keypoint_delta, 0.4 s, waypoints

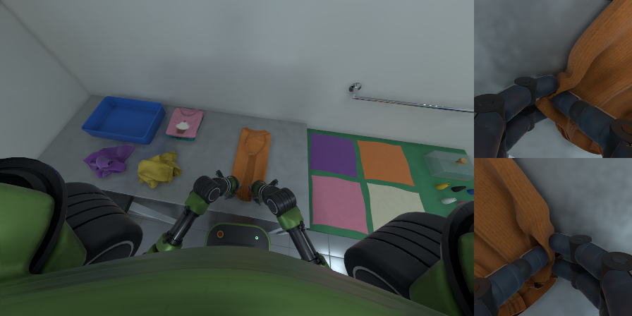R 89 762 201, -6 99 8, 61 10 -79, 0, tips 0 -13 146, 12 5 147, -12 4 146. L -22 761 219, 9 99 6, 84 -11 53, 0, tips 0 8 145, 12 -5 147, -12 -4 146. Base. Head 5 62. Camera 784, 0 88 47, 100 0 0

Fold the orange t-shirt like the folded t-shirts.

R503466516500501499499501499t500519491i500486493m500487493 L504466517498501499498501498t500484492i500514493m500513494 B500500500
